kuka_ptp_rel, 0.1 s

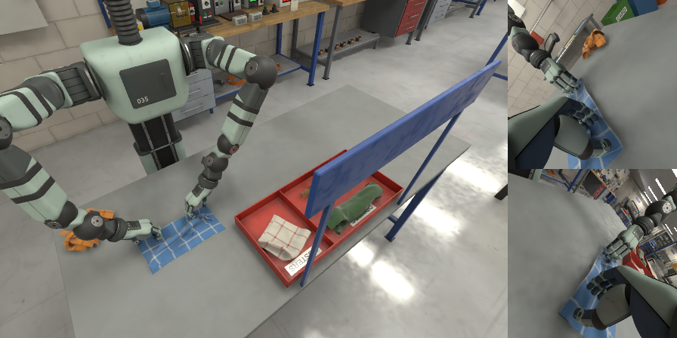R joints 111 30 1 107 -23 -17 -112, 382 -209 26, 0 0 -100, 2 100 0, 34, tips 13 16 104, 17 62 105, 3 63 105, -11 64 102. L joints 100 10 35 108 -1 7 -89, 372 -23 26, 0 0 -100, -9 100 0, 34, tips 13 -16 105, 18 -62 106, 3 -63 106, -10 -63 103. Torso joints 835. Base. Camera 922 -155 770, -58 39 -72, 57 82 -1

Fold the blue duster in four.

R: PTP_REL {A1 -0.61, A2 0.00, A3 0.13, A4 -0.38, A5 -0.13, A6 0.11, A7 -0.12}
R: GRIP(34.5)
L: PTP_REL {A1 -0.46, A2 -0.11, A3 -0.15, A4 -0.44, A5 -0.21, A6 -0.02, A7 -0.23}
